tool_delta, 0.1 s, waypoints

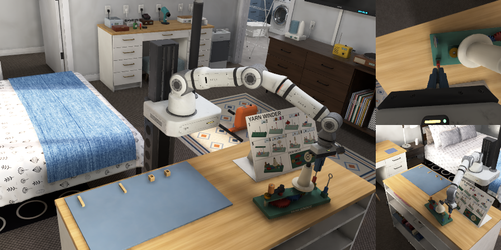R 625 831 1246, -1 100 -1, -91 -1 -40, 4. Base. Camera 1811, 4 47 88, 100 -8 0

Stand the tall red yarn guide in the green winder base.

R501499501502500500496 B500500500
